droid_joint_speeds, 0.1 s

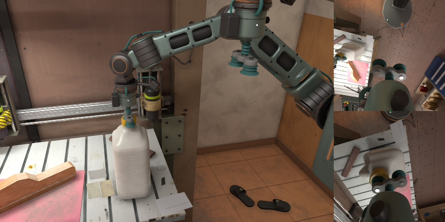R joints 136 14 5 69 22 -65 -27, 642 -357 270, -1 7 -100, 0 100 7, 0. L joints 156 -8 36 58 -45 -101 80, 456 -35 541, 0 0 -100, 0 100 0, 40. Torso joints 721. Camera 709 412 712, -21 -86 -47, -97 24 0

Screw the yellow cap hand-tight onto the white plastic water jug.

[-0.10, 0.08, 0.28, -0.15, 0.51, 0.16, 1.02, 1.00, -0.01, 0.00, 0.00, -0.02, 0.01, -0.01, -0.01, 0.00, 0.000]
